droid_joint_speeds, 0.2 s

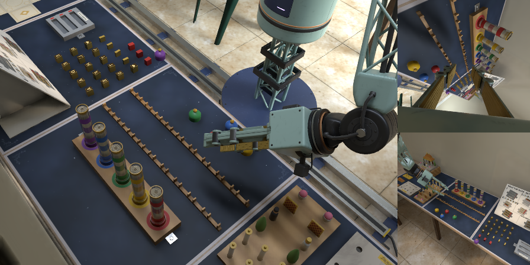R joints -44 60 86 -54 68 24, 781 369 160, 34 -72 -61, 70 -24 67, 53. Torso joints 224. Base. Camera 1202 711 896, -43 -43 -79, -75 66 5

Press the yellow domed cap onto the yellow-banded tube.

[0.18, -0.23, 0.19, 0.77, -0.50, 0.44, 0.70, 0.000, 0.000, 0.000, 0.00]
